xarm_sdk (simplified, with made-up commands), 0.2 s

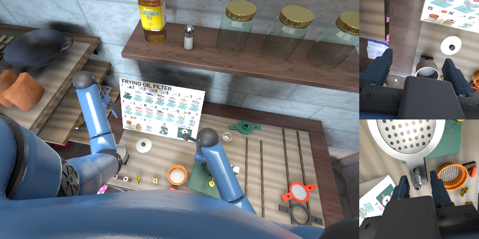R 355 -38 945, 0 0 -100, -99 16 0, 41. L 457 445 1030, 0 0 -100, 0 -100 0, 94. Base. Camera 95 13 1734, 48 10 -87, 19 -98 0
right.set_servo_cartesian([355.4, -38.2, 944.6, -180.0, 0.1, -98.9])
right.set_gripper_position(367)
left.set_servo_cartesian([457.1, 445.4, 1029.8, -179.9, -0.1, 0.0])
left.set_gripper_position(850)
base.move(0.0, 0.0, 0.0)

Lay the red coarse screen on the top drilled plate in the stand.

right.set_servo_cartesian([357.6, -25.5, 958.5, -180.0, 0.1, -98.1])
left.set_servo_cartesian([457.4, 445.2, 1029.9, -179.9, -0.1, 0.0])
base.move(-0.1, 0.0, 0.0)
